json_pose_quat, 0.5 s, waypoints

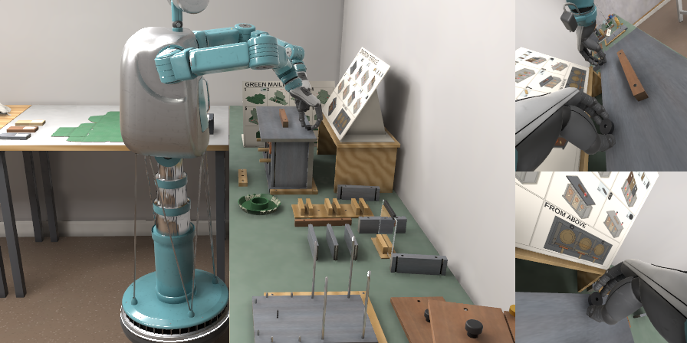R 514 -124 229, 0 -1 -100, 80 -61 1, 28, tips 15 25 125, 24 68 125, 6 68 125. L 513 123 228, 1 2 -100, -38 92 2, 29, tips 15 -24 124, 25 -68 126, 7 -68 125. Base. Camera 238 -2033 788, 5 93 -36, 100 -4 2
{"right": {"position": [0.514, -0.124, 0.229], "rotation": [0.005, 0.896, 0.444, 0.000], "gripper": 0.028, "thumb": [0.015, 0.025, 0.125], "index": [0.024, 0.068, 0.125], "middle": [0.006, 0.068, 0.125]}, "left": {"position": [0.513, 0.123, 0.228], "rotation": [0.004, -0.195, 0.981, 0.009], "gripper": 0.029, "thumb": [0.015, -0.024, 0.124], "index": [0.025, -0.068, 0.126], "middle": [0.007, -0.068, 0.125]}, "base": [0.000, 0.000, 0.000]}

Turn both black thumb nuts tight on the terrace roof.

{"right": {"position": [0.513, -0.124, 0.229], "rotation": [0.002, 0.683, 0.731, 0.000], "gripper": 0.029, "thumb": [0.015, 0.026, 0.124], "middle": [0.006, 0.069, 0.125]}, "left": {"position": [0.512, 0.123, 0.228], "rotation": [0.003, -0.530, 0.848, 0.005], "gripper": 0.028, "thumb": [0.015, -0.025, 0.124], "index": [0.024, -0.068, 0.126], "middle": [0.007, -0.069, 0.125]}}
